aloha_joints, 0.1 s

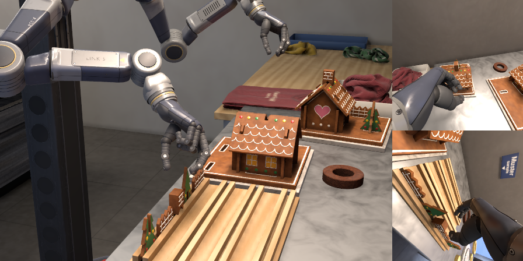R joints 85 54 -109 107 5 -66 20, 453 -392 122, 3 -60 -80, 99 14 -6, 41, tips 15 19 124, 23 75 125, 6 75 125, -10 40 66, -22 39 60. L joints 61 35 -42 102 50 -84 19, 514 281 252, 9 -49 -87, -98 -17 0, 12, tips 15 -33 124, 21 -60 125, 4 -61 125, -12 -61 121, -27 -63 109. Torso joints 709. Base. Camera 815 -1348 559, -31 89 -33, 95 32 0
[1.059, 0.610, -0.728, 1.774, 0.870, -1.465, 0.332, 0.13, 0.015, -0.033, 0.124, 0.021, -0.060, 0.125, 0.004, -0.061, 0.125, -0.012, -0.061, 0.121, -0.027, -0.063, 0.109, 1.491, 0.942, -1.908, 1.866, 0.085, -1.157, 0.350, 0.43, 0.015, 0.019, 0.124, 0.023, 0.075, 0.125, 0.006, 0.075, 0.125, -0.010, 0.040, 0.066, -0.022, 0.039, 0.060, 0.709, 0.000, 0.000, 0.000]

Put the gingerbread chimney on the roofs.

[1.058, 0.613, -0.728, 1.775, 0.871, -1.467, 0.335, 0.13, 0.015, -0.033, 0.124, 0.021, -0.060, 0.125, 0.004, -0.061, 0.125, -0.012, -0.061, 0.122, -0.027, -0.063, 0.109, 1.535, 0.915, -1.897, 1.827, 0.068, -1.118, 0.423, 0.43, 0.016, 0.019, 0.124, 0.023, 0.075, 0.125, 0.006, 0.076, 0.125, -0.010, 0.040, 0.065, -0.021, 0.039, 0.059, 0.708, 0.000, 0.000, 0.000]
